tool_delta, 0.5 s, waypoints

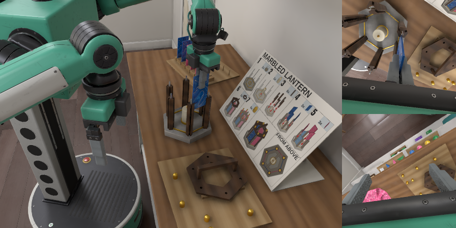R -121 418 437, 0 100 0, 18 0 98, 110. L 101 509 792, 0 100 0, 55 0 -84, 2. Base. Camera 740, 1 63 78, 100 -1 0

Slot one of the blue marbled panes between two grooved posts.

R500500500500500500500 L500499583500499500498 B500500500
